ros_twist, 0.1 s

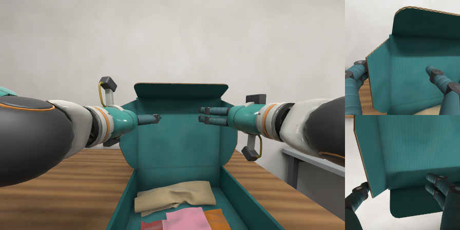R 538 -138 1081, 98 18 1, -18 98 1, 105, tips 0 -69 141, 12 53 147, -12 53 147. L 530 97 1074, 99 -16 0, -16 -99 1, 101, tips 0 55 145, 12 -58 145, -12 -68 142. Base. Head 0 4. Camera 200 0 1103, 100 0 -7, 0 -100 0

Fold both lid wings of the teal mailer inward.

right_twist: {linear: {x: -0.010, y: -0.017, z: 0.001}, angular: {x: -0.01, y: 0.00, z: 0.12}}
right_gripper: {position: 0.094}
right_thumb: {thumb_x: 0.000, thumb_y: 0.019, thumb_z: 0.008}
right_index: {index_x: 0.000, index_y: 0.000, index_z: 0.000}
right_middle: {middle_x: 0.000, middle_y: 0.000, middle_z: 0.000}
left_twist: {linear: {x: -0.010, y: 0.004, z: 0.000}, angular: {x: 0.00, y: 0.00, z: -0.07}}
left_gripper: {position: 0.094}
left_thumb: {thumb_x: 0.000, thumb_y: 0.000, thumb_z: 0.000}
left_index: {index_x: 0.000, index_y: 0.000, index_z: 0.000}
left_middle: {middle_x: 0.000, middle_y: 0.019, middle_z: 0.002}
cmd_vel: {linear: {x: 0.000, y: 0.000}, angular: {z: 0.00}}
head: {pan: 0.00, tilt: 0.00}
